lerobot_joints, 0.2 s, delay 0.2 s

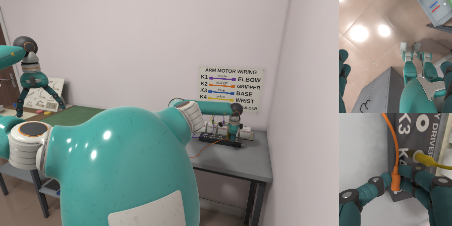R joints 87 32 116 107 -56 -85 -83, 267 -672 867, 26 -25 -93, 71 -61 36, 7, tips 0 -13 145, 12 11 146, -12 12 146. L joints 115 82 -61 112 -58 109 -27, 366 244 1179, 0 0 -100, 0 -100 0, 126, tips 0 75 145, 12 -74 147, -12 -74 147. Torso joints 461. Base. Camera -541 104 1453, 85 -39 -36, -42 -91 -1
{"right_j1.pos": 86.7, "right_j2.pos": 31.7, "right_j3.pos": 116.3, "right_j4.pos": 106.8, "right_j5.pos": -56.3, "right_j6.pos": -84.5, "right_j7.pos": -82.9, "right_grip.pos": 6, "right_thumb_x.pos": 0.0, "right_thumb_y.pos": -12.7, "right_thumb_z.pos": 145.0, "right_index_x.pos": 11.5, "right_index_y.pos": 11.2, "right_index_z.pos": 145.9, "right_middle_x.pos": -11.5, "right_middle_y.pos": 11.9, "right_middle_z.pos": 145.9, "left_j1.pos": 114.7, "left_j2.pos": 82.4, "left_j3.pos": -60.9, "left_j4.pos": 112.4, "left_j5.pos": -58.4, "left_j6.pos": 108.9, "left_j7.pos": -26.6, "left_grip.pos": 100, "left_thumb_x.pos": 0.0, "left_thumb_y.pos": 75.1, "left_thumb_z.pos": 145.4, "left_index_x.pos": 11.5, "left_index_y.pos": -74.0, "left_index_z.pos": 146.6, "left_middle_x.pos": -11.5, "left_middle_y.pos": -74.0, "left_middle_z.pos": 146.5, "t1.pos": 461.3, "forward.pos": 0.0, "left.pos": 0.0, "turn_left.pos": 0.0}

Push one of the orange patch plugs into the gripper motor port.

{"right_j1.pos": 90.4, "right_j2.pos": 32.4, "right_j3.pos": 113.9, "right_j4.pos": 109.0, "right_j5.pos": -58.6, "right_j6.pos": -83.7, "right_j7.pos": -75.5, "right_grip.pos": 0, "right_thumb_x.pos": 0.0, "right_thumb_y.pos": 3.6, "right_thumb_z.pos": 136.8, "right_index_x.pos": 11.5, "right_index_y.pos": -1.8, "right_index_z.pos": 140.5, "right_middle_x.pos": -11.5, "right_middle_y.pos": -1.0, "right_middle_z.pos": 140.6, "left_j1.pos": 114.7, "left_j2.pos": 82.4, "left_j3.pos": -60.9, "left_j4.pos": 112.3, "left_j5.pos": -58.4, "left_j6.pos": 108.9, "left_j7.pos": -26.6, "left_grip.pos": 100, "left_thumb_x.pos": 0.0, "left_thumb_y.pos": 75.1, "left_thumb_z.pos": 145.4, "left_index_x.pos": 11.5, "left_index_y.pos": -74.0, "left_index_z.pos": 146.5, "left_middle_x.pos": -11.5, "left_middle_y.pos": -74.1, "left_middle_z.pos": 146.5, "t1.pos": 461.3, "forward.pos": -0.1, "left.pos": -0.2, "turn_left.pos": 0.0}
